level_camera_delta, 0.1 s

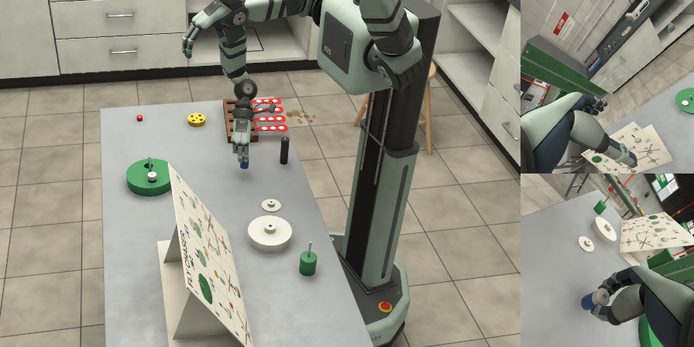R -1 1225 1658, 0 100 0, -12 0 -99, 19, tips 12 20 104, 20 53 106, 5 50 105, -9 35 49. L -98 753 1449, 0 100 0, 90 0 43, 81, tips 13 10 103, 18 -89 104, 3 -89 105, -11 -90 102. Base. Camera 1292, 2 61 79, 100 -4 0

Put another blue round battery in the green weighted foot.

R468485499500509500485t501512498i499493498m500496498r500500499 L500500500 B500500500
